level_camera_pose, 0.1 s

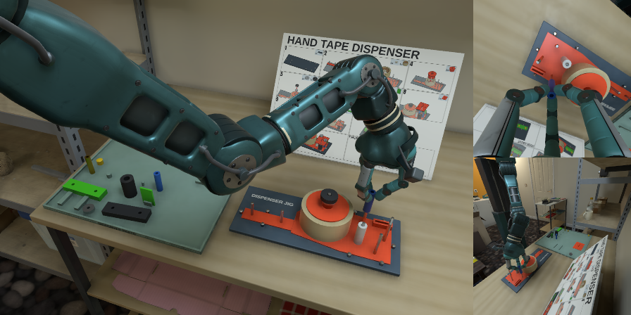R 258 507 513, 1 100 -2, -94 1 35, 10, tips 0 -13 153, 11 6 153, -12 7 152. Base. Camera 614, -1 63 78, 100 1 0
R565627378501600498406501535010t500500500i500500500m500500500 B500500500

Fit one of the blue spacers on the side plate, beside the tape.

R565632378501600499406501535000t500508496i492493495m506494496
